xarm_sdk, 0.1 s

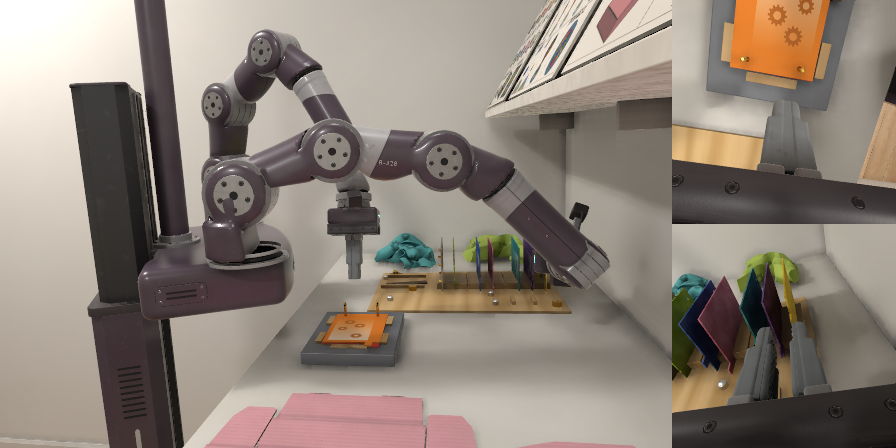R 649 -142 97, 40 90 -19, 90 -42 -9, 17. L 265 -84 100, -11 -23 -97, -91 42 0, 0. Base. Camera 13 -1036 356, 22 96 -16, 97 -24 -6
right.set_servo_cartesian([649.2, -141.9, 96.9, -155.2, -78.0, 40.7])
right.set_gripper_position(150)
left.set_servo_cartesian([265.4, -84.2, 99.7, 179.9, -14.6, -115.0])
left.set_gripper_position(0)
base.move(0.0, 0.0, 0.0)

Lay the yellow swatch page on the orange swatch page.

right.set_servo_cartesian([666.7, -115.8, 89.5, -179.4, -80.0, 63.9])
left.set_servo_cartesian([265.0, -84.1, 99.6, 179.9, -14.7, -115.0])
base.move(0.2, 0.0, 0.0)
